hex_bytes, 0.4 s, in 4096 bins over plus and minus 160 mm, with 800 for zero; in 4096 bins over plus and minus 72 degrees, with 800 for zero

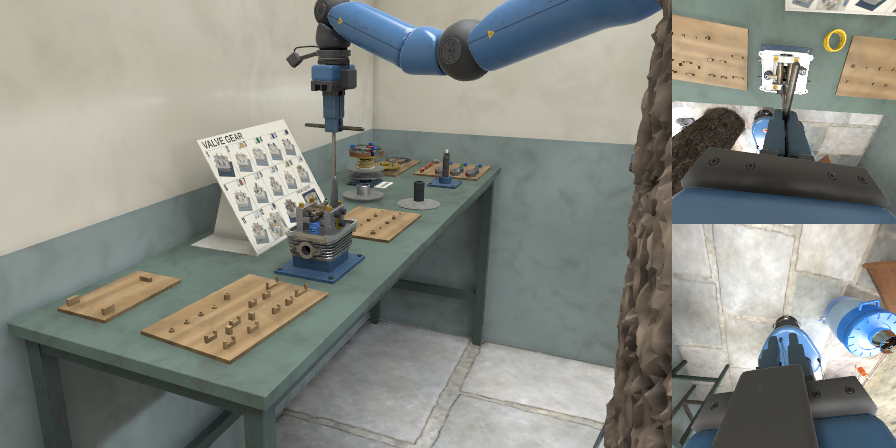R 777 388 1420, 0 100 0, 99 0 -12, 16. L -5 168 1224, 0 100 0, 53 0 85, 8. Base. Camera 484, 0 30 95, 100 0 0

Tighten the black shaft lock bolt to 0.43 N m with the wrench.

800800800800800800D73800800800801800825BA6800800800
